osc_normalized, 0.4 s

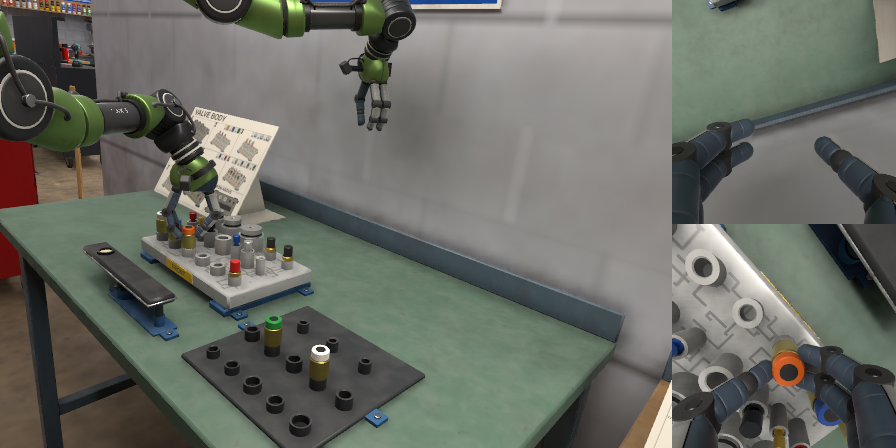R 353 169 87, -6 -5 -100, -99 8 6, 16, tips 0 -16 143, 12 20 147, -12 14 145. L 743 301 312, 0 0 -100, -17 99 0, 53, tips 0 36 146, 12 -34 147, -12 -34 147. Base. Camera 400 -798 440, 24 92 -32, 97 -22 9

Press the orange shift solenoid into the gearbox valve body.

[0.001, 0.003, 0.047, 0.000, 0.000, 0.000, 0.98, 0.000, 0.000, 0.000, 0.000, 0.000, 0.000, 0.000, 0.000, 0.000, 0.002, 0.003, -0.002, 0.000, 0.000, 0.000, 0.15, 0.000, 0.000, 0.000, 0.000, 0.000, 0.000, 0.000, 0.000, 0.000, 0.000, 0.000, 0.000]
